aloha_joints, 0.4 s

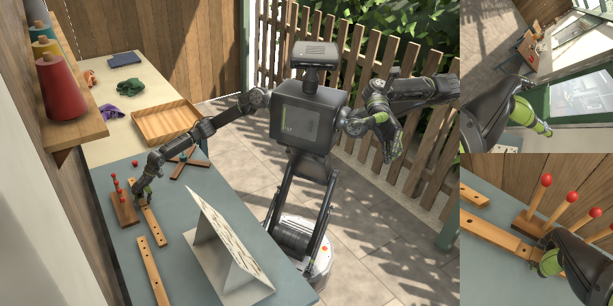R joints 27 49 -15 61 48 -48 22, 552 -546 18, 10 16 -98, 86 -50 1, 14, tips 15 30 124, 15 74 125, 6 44 67, -10 40 59, -21 39 54. L joints 5 129 30 117 -112 63 0, 487 333 648, 97 -26 -2, -24 -91 32, 96, tips 15 12 123, 21 -106 124, 4 -106 125, -13 -107 122, -28 -104 102. Torso joints 454. Base. Camera 1276 405 1151, -67 -43 -60, -53 85 -2
[0.081, 2.251, 0.522, 2.047, -1.954, 1.097, 0.006, 1.00, 0.015, 0.012, 0.123, 0.021, -0.106, 0.124, 0.004, -0.106, 0.125, -0.013, -0.107, 0.122, -0.028, -0.104, 0.102, 0.471, 0.863, -0.269, 1.060, 0.833, -0.836, 0.388, 0.14, 0.015, 0.030, 0.124, 0.015, 0.074, 0.125, 0.006, 0.044, 0.067, -0.010, 0.040, 0.059, -0.021, 0.039, 0.054, 0.454, 0.000, 0.000, 0.000]

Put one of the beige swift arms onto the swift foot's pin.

[0.083, 2.249, 0.522, 2.049, -1.954, 1.098, 0.005, 1.00, 0.015, 0.012, 0.123, 0.021, -0.106, 0.124, 0.004, -0.106, 0.125, -0.013, -0.107, 0.122, -0.028, -0.104, 0.102, 0.434, 0.921, -0.240, 1.173, 0.829, -0.908, 0.464, 0.00, 0.021, 0.071, 0.103, 0.022, 0.030, 0.105, 0.006, 0.044, 0.063, -0.010, 0.041, 0.057, -0.021, 0.041, 0.052, 0.454, 0.000, 0.000, 0.000]
